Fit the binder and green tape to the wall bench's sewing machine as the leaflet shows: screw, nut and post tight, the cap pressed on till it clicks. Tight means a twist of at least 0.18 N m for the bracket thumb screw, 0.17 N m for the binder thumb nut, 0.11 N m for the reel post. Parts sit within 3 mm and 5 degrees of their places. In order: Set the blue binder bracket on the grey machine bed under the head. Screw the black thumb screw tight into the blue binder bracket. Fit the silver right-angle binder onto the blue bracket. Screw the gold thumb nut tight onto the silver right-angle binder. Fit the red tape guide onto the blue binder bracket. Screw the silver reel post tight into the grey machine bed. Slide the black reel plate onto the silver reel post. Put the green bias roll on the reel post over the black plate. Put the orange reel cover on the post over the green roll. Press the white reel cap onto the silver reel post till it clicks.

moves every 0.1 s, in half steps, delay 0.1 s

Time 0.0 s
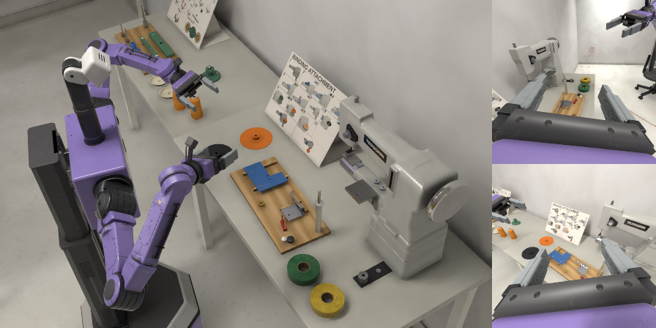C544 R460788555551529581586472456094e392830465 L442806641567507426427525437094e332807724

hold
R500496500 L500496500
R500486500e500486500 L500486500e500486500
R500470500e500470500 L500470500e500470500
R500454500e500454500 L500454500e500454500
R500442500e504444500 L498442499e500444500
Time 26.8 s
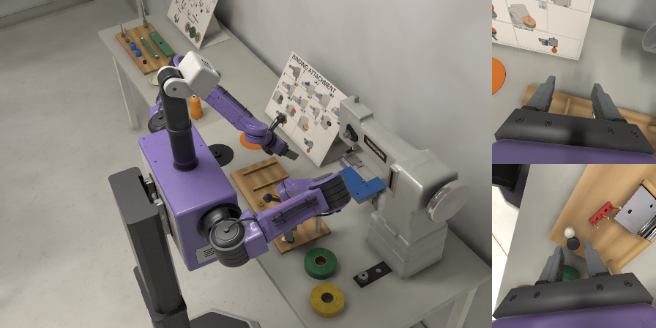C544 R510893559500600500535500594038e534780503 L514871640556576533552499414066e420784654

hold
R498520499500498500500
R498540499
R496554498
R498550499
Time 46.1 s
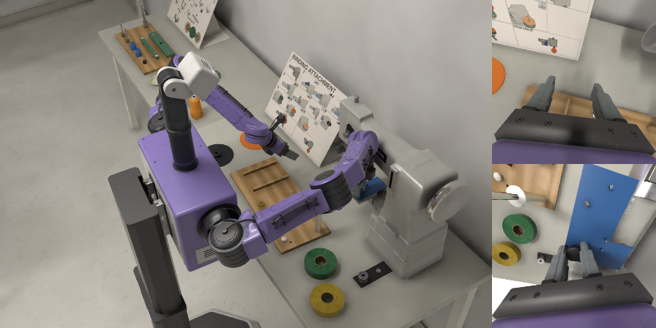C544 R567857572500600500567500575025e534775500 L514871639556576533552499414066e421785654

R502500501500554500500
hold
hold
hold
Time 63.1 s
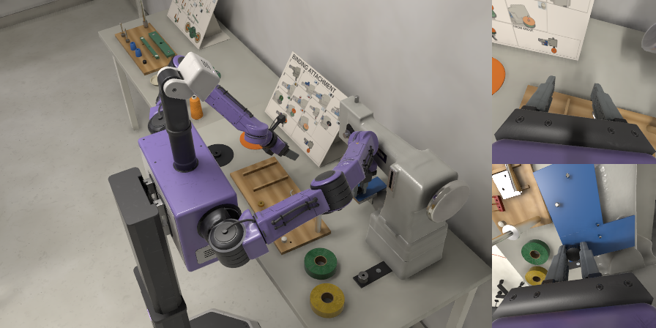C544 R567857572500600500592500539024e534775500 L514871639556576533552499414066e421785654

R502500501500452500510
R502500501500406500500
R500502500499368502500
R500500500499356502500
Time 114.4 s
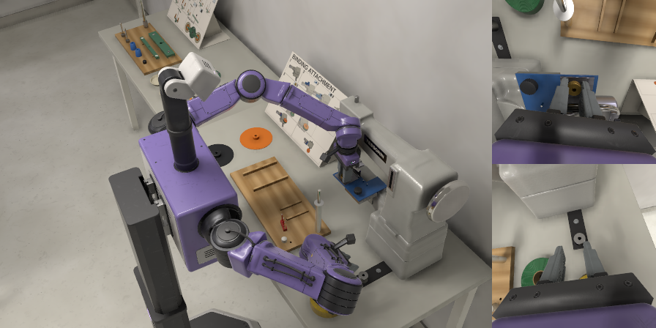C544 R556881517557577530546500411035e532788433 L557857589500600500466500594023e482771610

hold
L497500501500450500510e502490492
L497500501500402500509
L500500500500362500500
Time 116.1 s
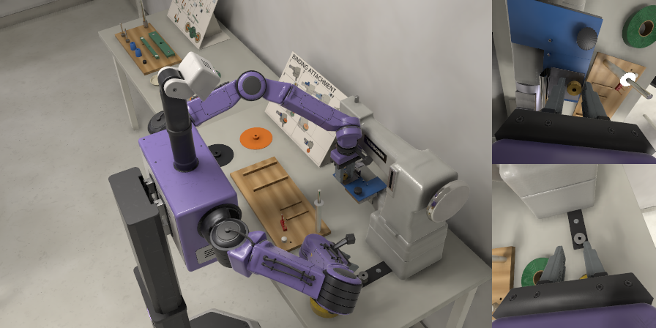C544 R556880517557577530546500411035e532788433 L557857589500600500414500448032e482768606

L500500500500636500500
L500500500500648500500e498506508
L500500500500652500500
L498500499500652500500
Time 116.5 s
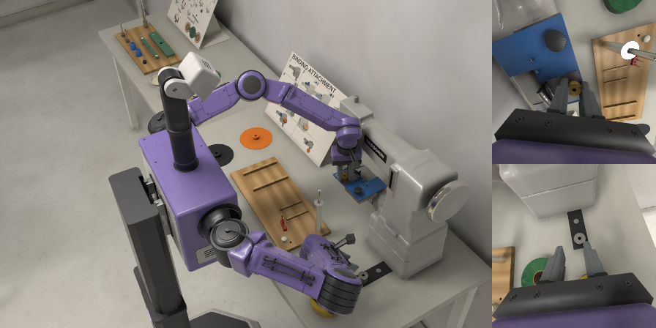C544 R556880517557577530546500411035e532788433 L557857589500600500400500510023e482769608

L498500499500652500500
L498500499500644500500
L498500499500604500500
hold
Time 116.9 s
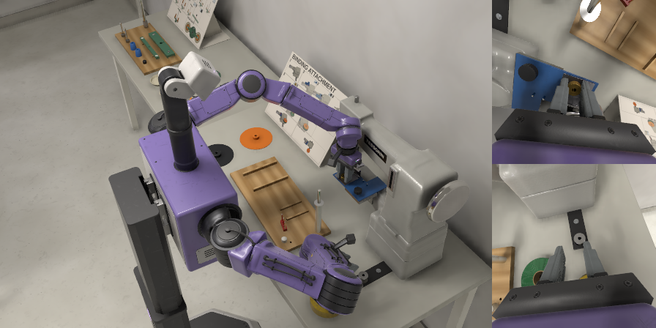C544 R556881517557577530546500411035e532788433 L557857589500600500443500582023e482770609

L497500501500520500500
hold
hold
hold
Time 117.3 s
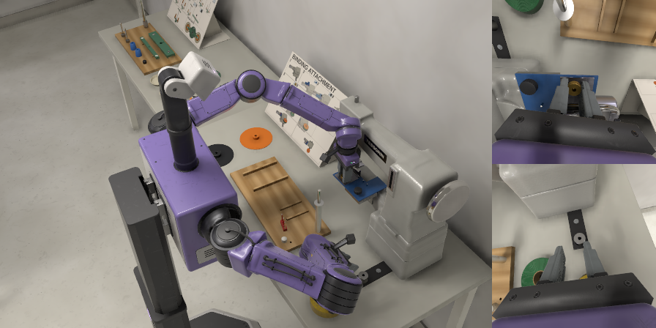C544 R556881517557577530546500411035e532788433 L557857589500600500465500594023e482771610

L497500501499450502510e502494490
L497500501499402502509
L500498500500364500500
L501498498501352498500
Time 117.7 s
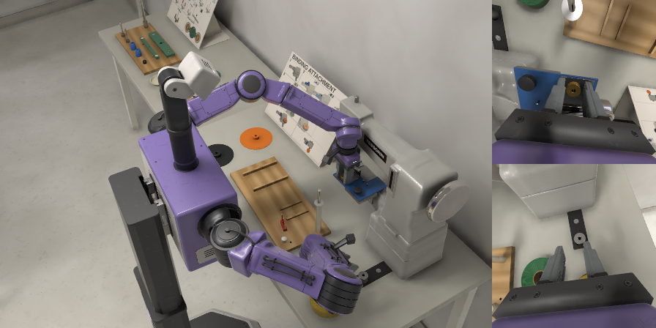C544 R556880517557577530546500411035e532788433 L557857589499600500446500584032e482770609

L500500500501350498500
L500500500500348500500e498488490
L500500500500348500500
L500498500500356500500
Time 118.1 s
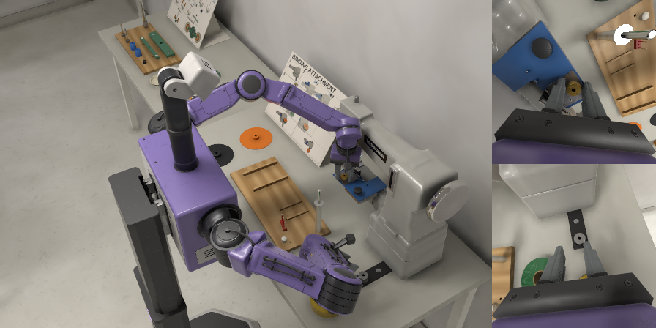C544 R556880517557577530546500411035e532788433 L557857589500600500401500514032e482769608

L500498500500396500500
hold
hold
hold
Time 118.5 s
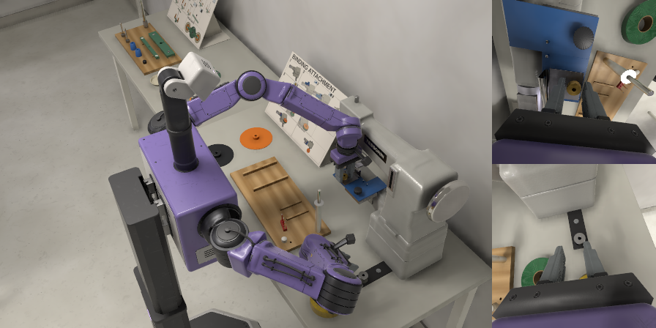C544 R556880517557577530546500411035e532788433 L557857589500600500413500451032e482768606

hold
hold
L500500500500548500468
L500500500500596500500e500504504
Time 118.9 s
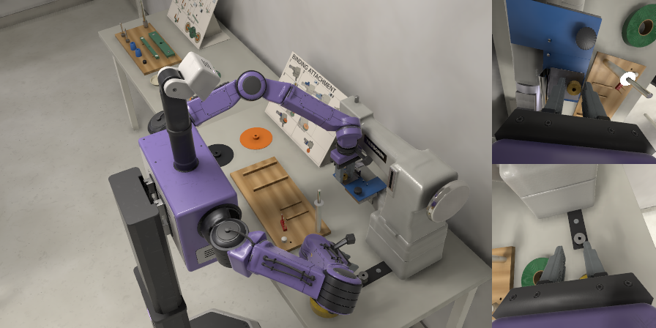C544 R556880517557577530546500411035e532788433 L557857589500600500413500450032e482768606

L500500500500636500500
L500500500500648500500
L498500499500650500500
L498500499498650499500
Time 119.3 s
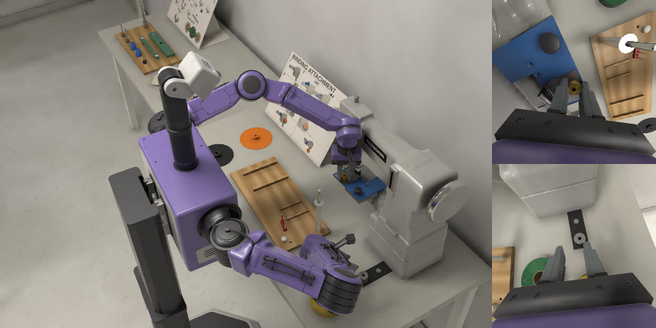C544 R556880517557577530546500411035e532788433 L557857589500600500402500521023e482769607

L498500499498650499500e498506508
L498500499500644500500
L498500499500604500500
hold
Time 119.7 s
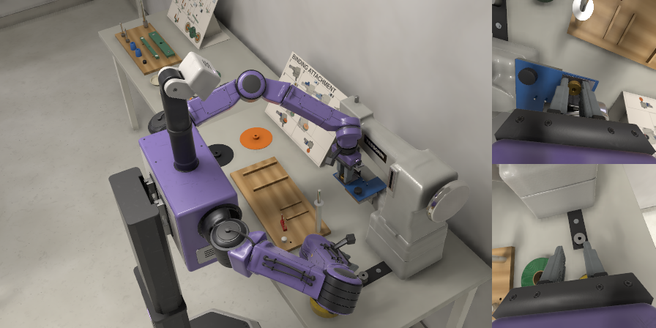C544 R556881517557577530546500411035e532788433 L557857589500600500451500587023e482770609

hold
hold
hold
hold
L497500501500452500510
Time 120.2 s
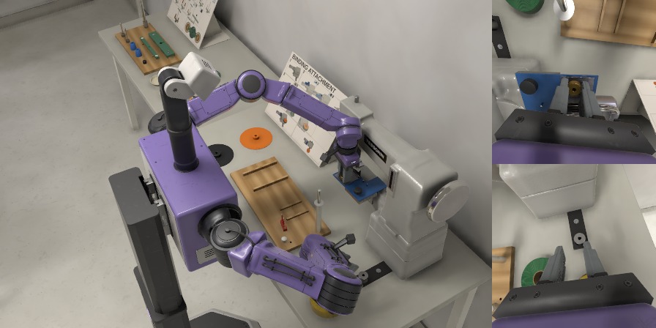C544 R556881517557577530546500411035e532788433 L557857589500600500465500594023e482771609

L497500501500404500509
L497500501500364500500
L497500501500350500500e503490488
L498502499500346500500
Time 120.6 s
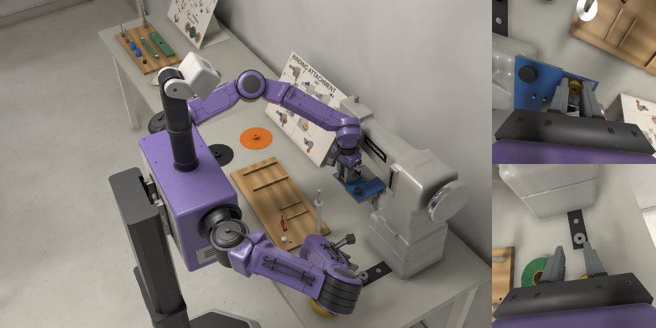C544 R556881517557577530546500411035e532788433 L557857589500600500431500572023e482770609

L500500500500346500500
L500500500500348500500
L500500500500356500500e498488490
L500500500500396500500
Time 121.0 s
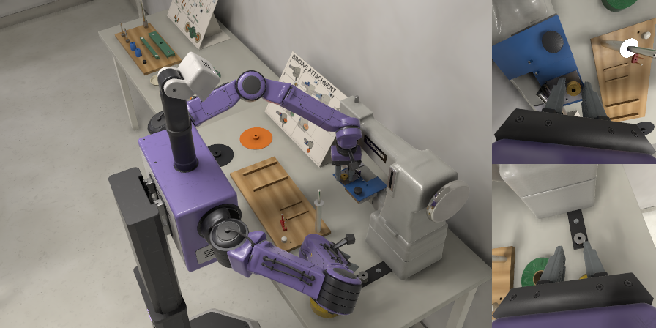C544 R556880517557577530546500411035e532788433 L557857589500600500400500492032e482769607

hold
L500498500500480500500
hold
hold
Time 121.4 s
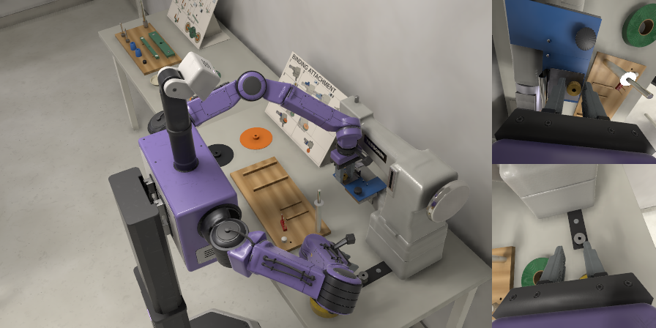C544 R556880517557577530546500411035e532788433 L557857589500600500414500449032e483768606

hold
L500500500500550500468
L500500500500598500500
L500502500500636500500
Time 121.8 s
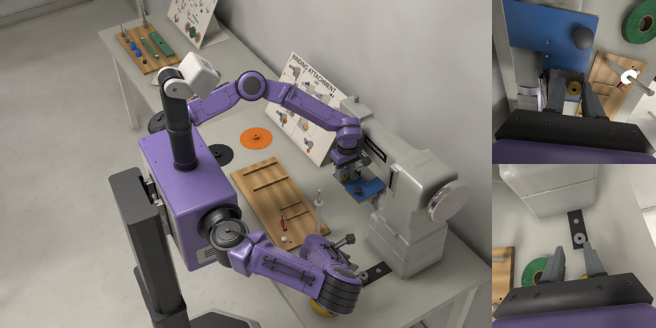C544 R556880517557577530546500411035e532788433 L557857589500600500408500460022e483768606

L500500500498648499500e498506510
L500500500498650499500
L498500499500652500500
L498500499500652500500
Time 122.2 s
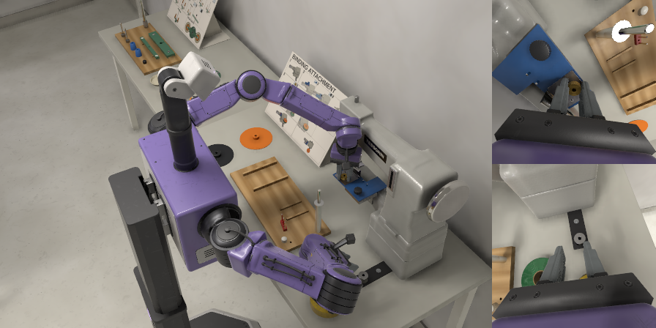C544 R556880517557577530546500411035e532788433 L557857589500600500409500541022e482769608

L497500501500644500500
L497500501500602500500
L497500501500556500500
hold
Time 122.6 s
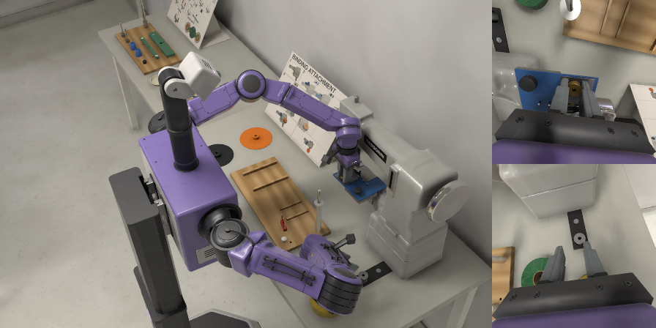C544 R556881517557577530546500411035e532788433 L557857589500600500461500592022e482771610

hold
hold
hold
L497500501500450500510
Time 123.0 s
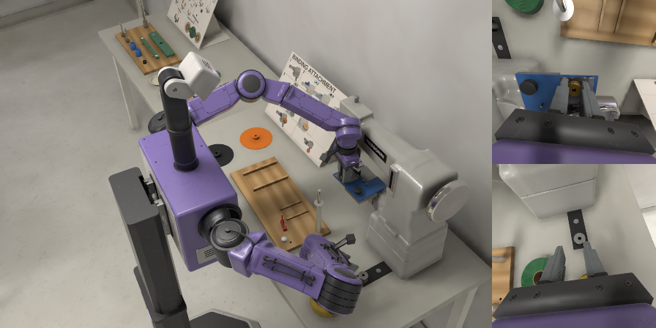C544 R556881517557577530546500411035e532788433 L557857589500600500465500594022e482771610

L497500501500402500500e502490490
L500500500500364500500
L500500500500352500500
L503500499500348500500
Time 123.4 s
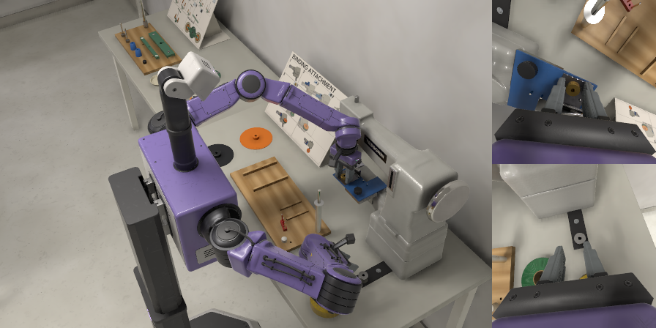C544 R556880517557577530546500411035e532788433 L557857589500600500423500563032e482770609

L500500500500348500500
L500500500500348500500e501490487
L499500502500356500500
L500500500500396500500
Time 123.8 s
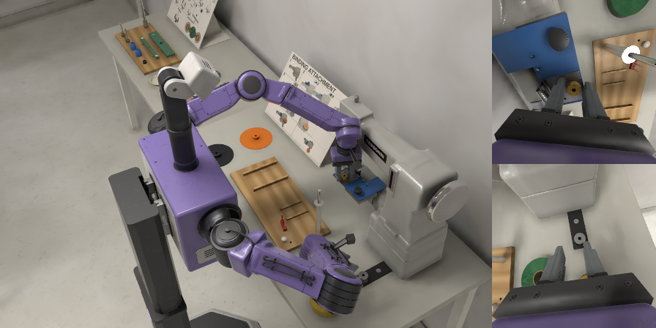C544 R556880517557577530546500411035e532788433 L557857589500600500402500481032e482769607

hold
hold
hold
hold
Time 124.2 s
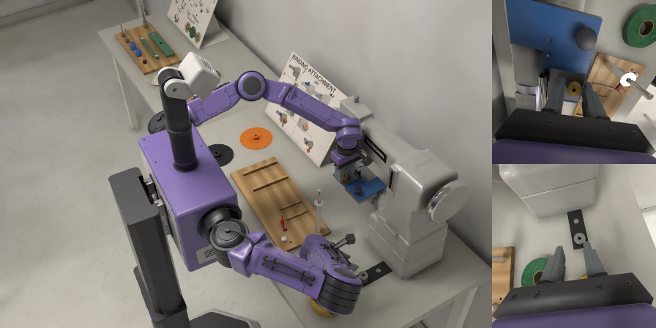C544 R556880517557577530546500411035e532788433 L557857589500600500414500449032e483768606

hold
L500498500500548500468
L500500500500596500500
L500500500500636500500e498506508
L500500500500648500500
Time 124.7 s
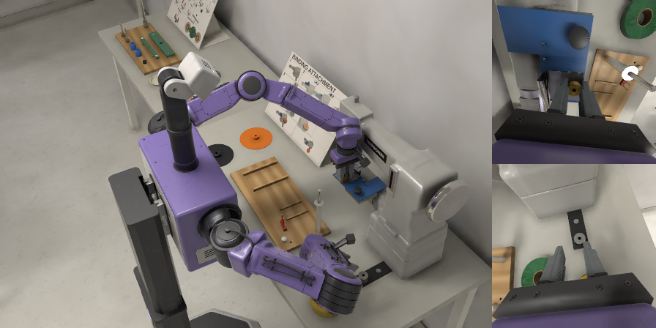C544 R556880517557577530546500411035e532788433 L557857589500600500405500468022e482769607

L500500500500652500500
L500500500500652500500
L499500502500652500500
L497500501500644500500e499504506
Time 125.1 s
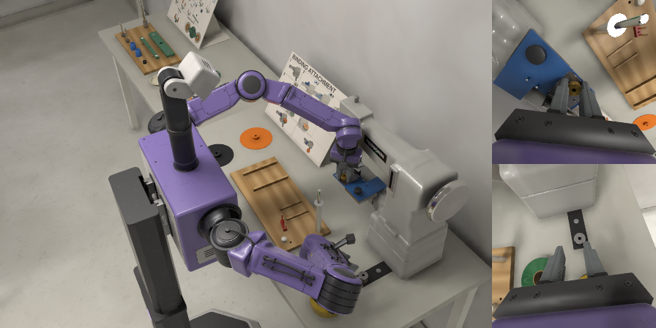C544 R556880517557577530546500411035e532788433 L557857589500600500414500551022e482770608

L497500501500604500500
hold
L497500501500520500500
hold
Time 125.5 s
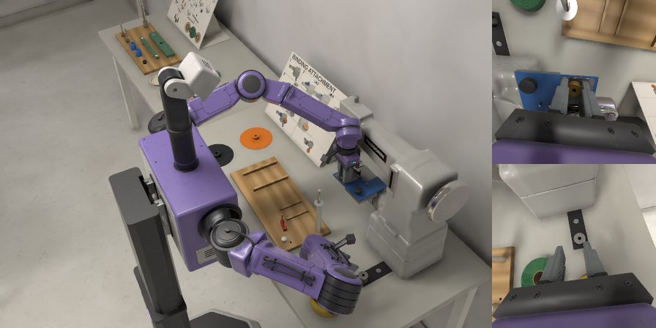C544 R556881517557577530546500411035e532788433 L557857589500600500463500593022e482771609

hold
hold
L497500501499450502510
L497500501500402500500
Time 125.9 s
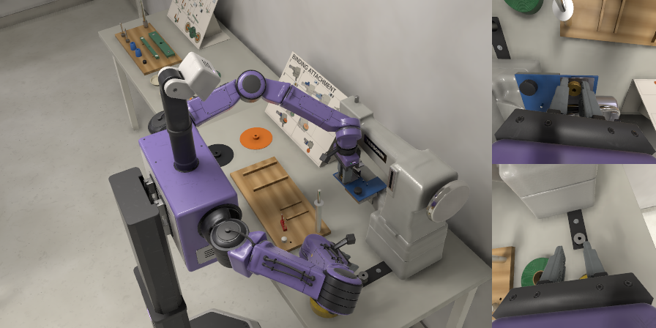C544 R556881517557577530546500411035e532788433 L557857589500600500466500594022e482771609

L500500500500362500500
L501498498500352500500e501490489
L501498498500350500500
L500498500500348500500
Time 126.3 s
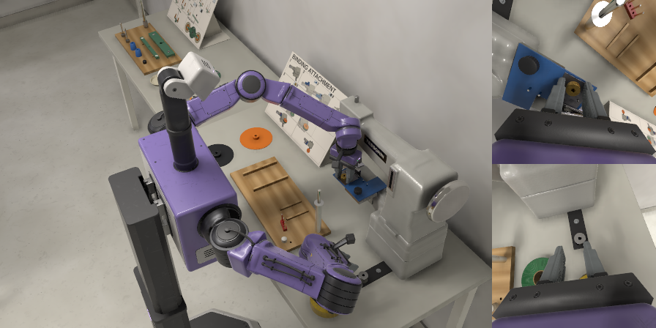C544 R556880517557577530546500411035e532788433 L557857589500600500416500555032e482770608

L500500500500348500500
L499500502500356500500e501488487
L499500502501396498500
hold
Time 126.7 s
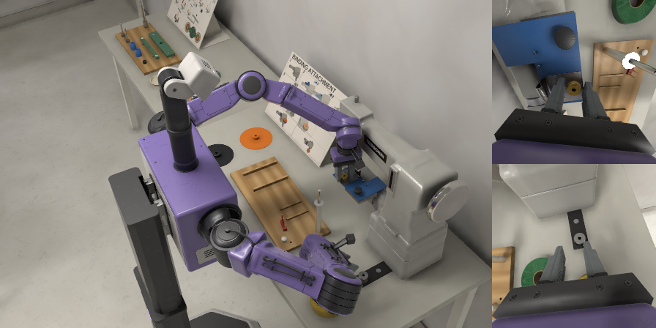C544 R556880517557577530546500411035e532788433 L557857589499600500404499472032e482769607

hold
L500500500500496500500
hold
hold
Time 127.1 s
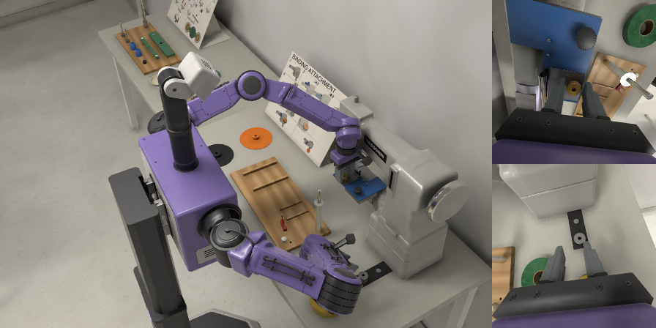C544 R556880517557577530546500411035e532788433 L557857589500600500414500449032e482767606

hold
L500500500500548500467
L500500500500598500500
L500500500500636500500
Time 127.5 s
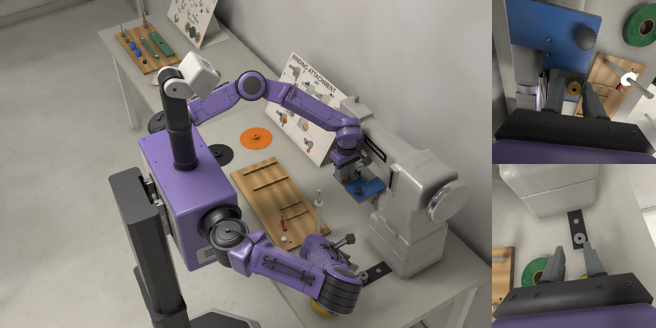C544 R556880517557577530546500411035e532788433 L557857589500600500412500453031e483768606

L500500500500648500500
L500500500500650500500
L498500499500652500500e498508510
L498500499500652500500
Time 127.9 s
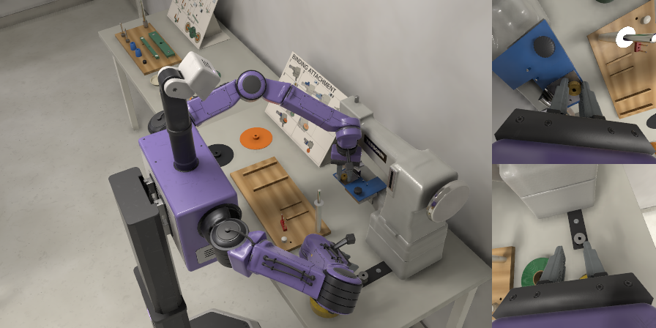C544 R556880517557577530546500411035e532788433 L557857589500600500405500531023e482770608

L498500499499644502500
L497500501499604502500
hold
L497500501500520500500
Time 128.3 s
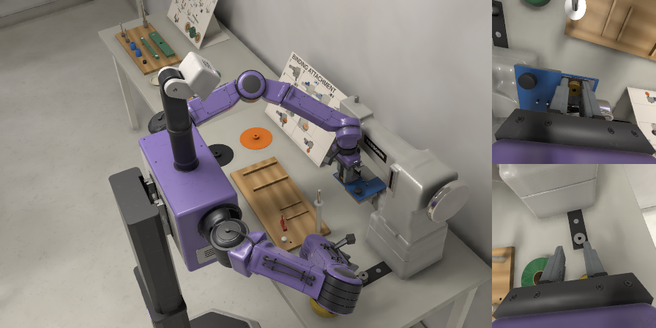C544 R556881517557577530546500411035e532788433 L557857589500600500457500590023e482771610

hold
hold
hold
L497500501500450500510e501492494
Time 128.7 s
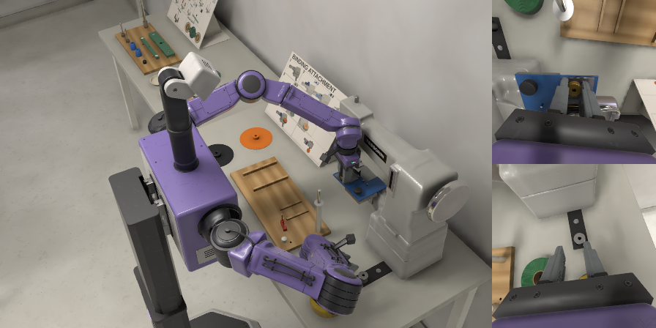C544 R556881517557577530546500411035e532788433 L557857589500600500466500594023e482771610

L497500501500402500509
L500498500500362500500
L500498500500352500500
L502498501500348500500
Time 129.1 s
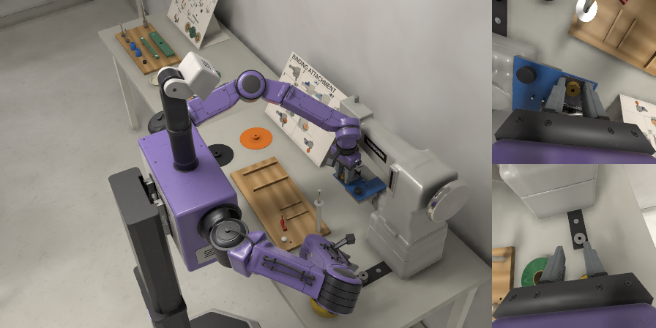C544 R556880517557577530546500411035e532788433 L557857589500600500430500571032e482770609

L500500500500348500500e501488487
L500500500500348500500
L500500500500356500500
L500498500500396500500
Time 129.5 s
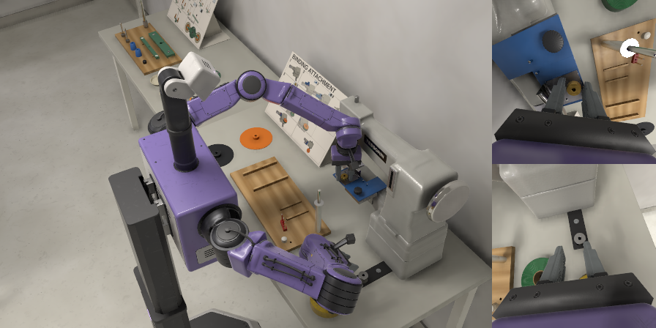C544 R556881517557577530546500411035e532788433 L557857589500600500400500492032e482769607

hold
hold
hold
hold
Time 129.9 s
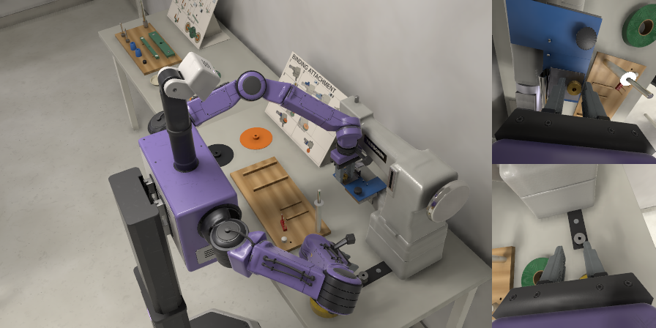C544 R556880517557577530546500411035e532788433 L557857589500600500414500449032e482768606

hold
L500500500500548500468
L500500500500596500500
L500500500500636500500e498506508
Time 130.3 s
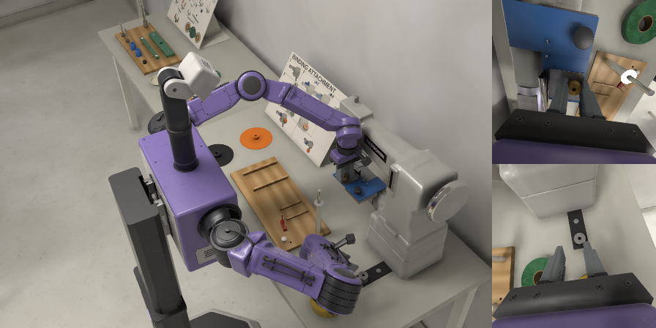C544 R556880517557577530546500411035e532788433 L557857589500600500408500460023e482768606

L500500500500648500500
L498500499500650500500
L498502499500650500500
L498502499500652500500
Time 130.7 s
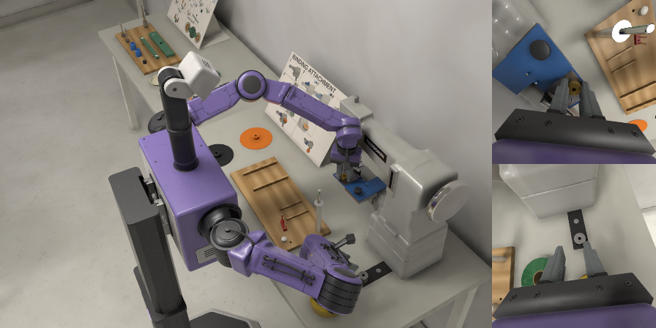C544 R556880517557577530546500411035e532788433 L557857589500600500409500541023e482770608

L498502499500644500500e499508506
L498502499500604500500
hold
hold
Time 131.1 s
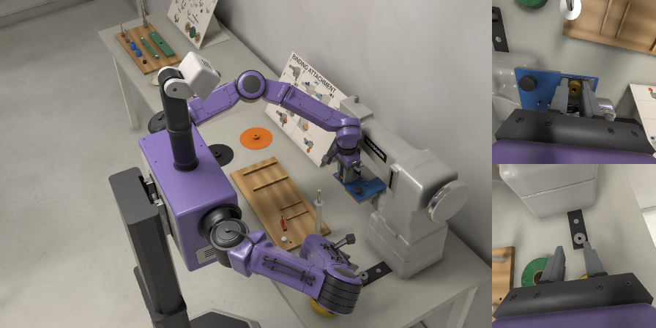C544 R556881517557577530546500411035e532788433 L557857589500600501460500592023e482771609

hold
hold
L497500501499500502500
hold
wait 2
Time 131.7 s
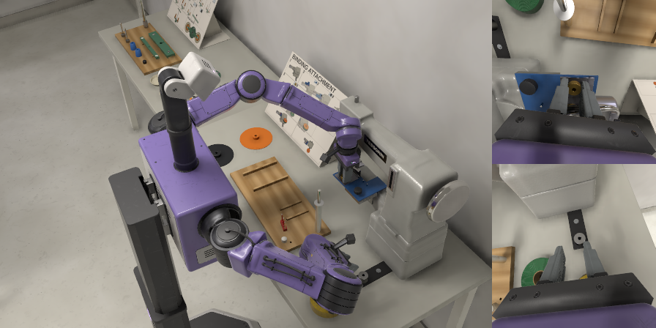C544 R556881517557577530546500411035e532788433 L557857589500600500465500594023e482771609

L497502501500452500510
L497502501500402500509
L497502501500364500500e499490493
L500498500500352500500
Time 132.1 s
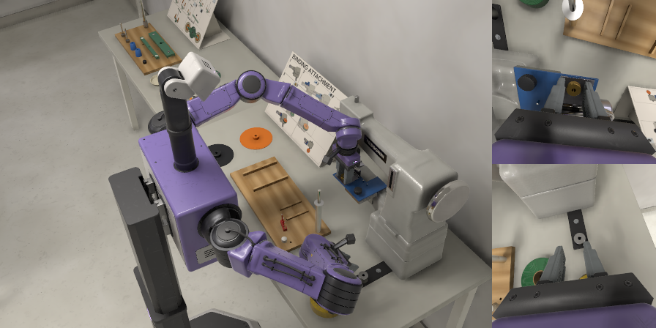C544 R556880517557577530546500411035e532788433 L557857589500600500446500584032e482771609

L501498498500350500500
L501498498500348500500
L500500500500348500500e501488487
L499500502501356498500
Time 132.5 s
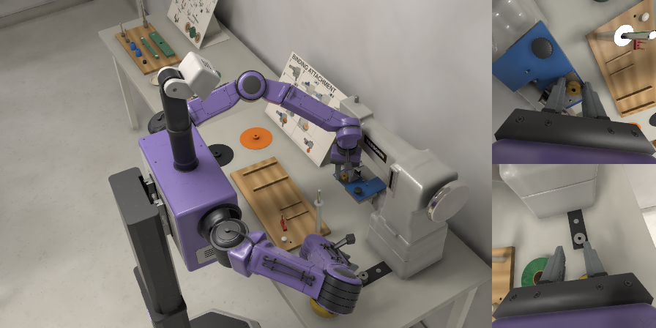C544 R556880517557577530546500411035e532788433 L557857588499600500401499514032e482770608

L499500502501398498500
L500500500501444498500
L500500500500480500500
L500500500
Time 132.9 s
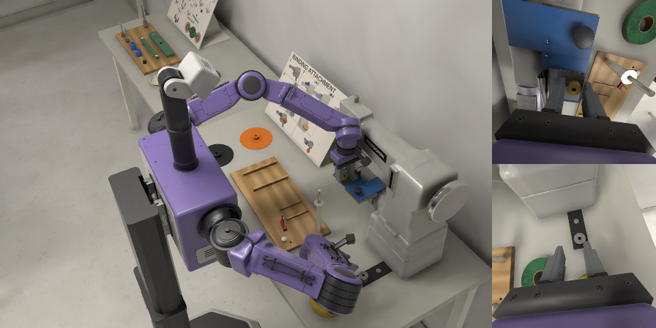C544 R556880517557577530546500411035e532788433 L557857589500600500413500451032e482768606

hold
hold
L500500500500550500468
L500500500500598500500
